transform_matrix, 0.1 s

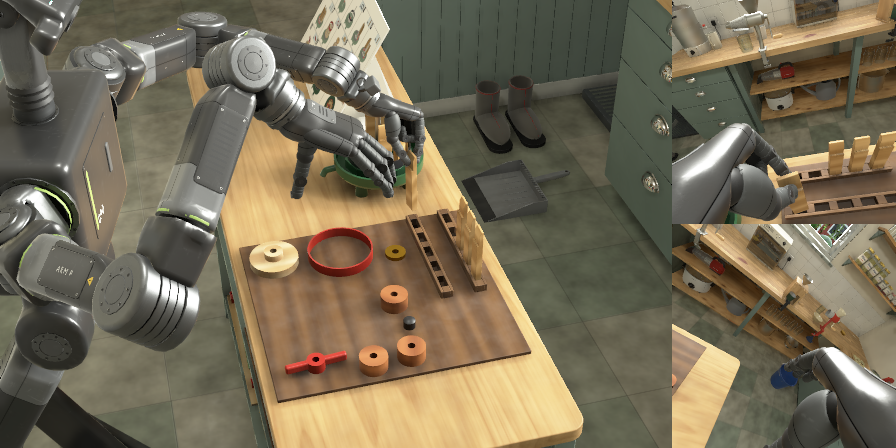R 457 -204 514, 7 -5 -100, 99 9 7, 96, tips 15 -12 123, 21 106 124, 4 106 125, -13 107 122, -28 104 102. L 561 332 186, 20 -35 -91, -87 -49 0, 0, tips 15 -37 124, 16 -55 125, 7 -45 63, -10 -42 56, -22 -42 51. Base. Camera 524 -1361 1357, -5 79 -62, 100 4 -4
right matrix: -0.089 0.993 0.073 0.457 0.994 0.093 -0.054 -0.204 -0.061 0.068 -0.996 0.514; gripper: 0.096; thumb: 0.015 -0.012 0.123; index: 0.021 0.106 0.124; middle: 0.004 0.106 0.125; ring: -0.013 0.107 0.122; little: -0.028 0.104 0.102
left matrix: 0.445 -0.873 0.200 0.561 -0.798 -0.488 -0.353 0.332 0.406 -0.002 -0.914 0.186; gripper: 0.000; thumb: 0.015 -0.037 0.124; index: 0.016 -0.055 0.125; middle: 0.007 -0.045 0.063; ring: -0.010 -0.042 0.056; little: -0.022 -0.042 0.051
base: 0.000 0.000 0.000

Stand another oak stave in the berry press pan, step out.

left matrix: 0.575 -0.778 0.255 0.524 -0.710 -0.629 -0.316 0.381 0.406 0.000 -0.914 0.197; thumb: 0.016 -0.047 0.121; index: 0.018 -0.044 0.121
